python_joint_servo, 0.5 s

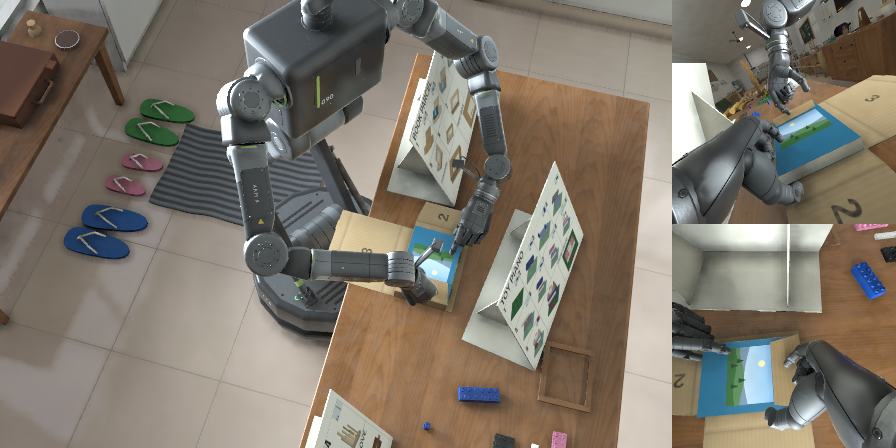R joints 50 29 -74 82 67 -60 55, 430 -44 63, -52 39 -76, 84 10 -53, 46, tips 15 5 123, 16 87 124, 6 44 75, -10 40 66, -22 39 60. L joints 24 41 -53 82 114 -34 -70, 411 111 31, 2 -45 -89, -50 77 -40, 46, tips 17 -6 123, 15 -89 124, 6 -44 75, -10 -40 66, -21 -39 60. Torso joints 367. Base. Camera 885 -711 1754, -37 31 -88, 65 76 0
right.servo_j([0.878, 0.500, -1.294, 1.423, 1.177, -1.051, 0.966])
right.gripper.move(0.046)
right.move_thumb(0.015, 0.005, 0.123)
right.move_index(0.016, 0.087, 0.124)
right.move_middle(0.006, 0.044, 0.075)
right.move_ring(-0.010, 0.040, 0.066)
right.move_little(-0.022, 0.039, 0.060)
left.servo_j([0.413, 0.710, -0.927, 1.430, 1.991, -0.600, -1.216])
left.gripper.move(0.046)
left.move_thumb(0.017, -0.006, 0.123)
left.move_index(0.015, -0.089, 0.124)
left.move_middle(0.006, -0.044, 0.075)
left.move_ring(-0.010, -0.040, 0.066)
left.move_little(-0.021, -0.039, 0.060)
torso.move(0.367)
base.move(0.000, 0.000, 0.000)

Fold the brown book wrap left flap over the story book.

right.servo_j([0.870, 0.495, -1.295, 1.409, 1.175, -1.044, 0.957])
right.gripper.move(0.048)
right.move_thumb(0.015, 0.004, 0.123)
right.move_index(0.014, 0.092, 0.124)
right.move_middle(0.006, 0.044, 0.074)
right.move_little(-0.021, 0.039, 0.060)
left.servo_j([0.344, 0.817, -0.863, 1.540, 2.030, -0.617, -1.229])
left.gripper.move(0.048)
left.move_thumb(0.014, -0.004, 0.124)
